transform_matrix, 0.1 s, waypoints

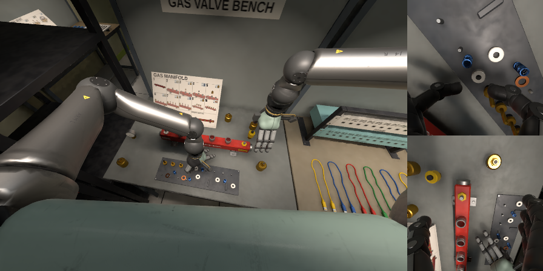R 470 -225 237, 0 0 -100, -100 -2 0, 126, tips 0 -75 145, 23 74 147, 0 74 147, -23 74 147. L 384 49 46, 0 -1 -100, -71 71 0, 32, tips 0 25 129, 23 -103 129, 0 -24 131, -23 -103 129. Base. Head 2 57. Camera 126 2 747, 54 2 -84, 4 -100 0
right matrix: 0.016 -1.000 -0.001 0.470 -1.000 -0.016 0.003 -0.225 -0.003 0.001 -1.000 0.237; gripper: 0.126; thumb: 0.000 -0.075 0.145; index: 0.023 0.074 0.147; middle: 0.000 0.074 0.147; ring: -0.023 0.074 0.147
left matrix: -0.707 -0.708 -0.002 0.384 -0.708 0.707 -0.006 0.049 0.006 -0.002 -1.000 0.046; gripper: 0.032; thumb: 0.000 0.025 0.129; index: 0.023 -0.103 0.129; middle: 0.000 -0.024 0.131; ring: -0.023 -0.103 0.129
base: 0.000 0.000 0.000
head: 0.043 0.995

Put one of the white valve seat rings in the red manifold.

right matrix: 0.010 -1.000 -0.006 0.470 -1.000 -0.010 0.006 -0.224 -0.006 0.006 -1.000 0.237
left matrix: -0.714 -0.700 -0.003 0.383 -0.700 0.714 -0.005 0.053 0.006 -0.002 -1.000 0.039; thumb: 0.000 0.026 0.129; index: 0.023 -0.102 0.129; ring: -0.023 -0.102 0.129
head: 0.044 0.990
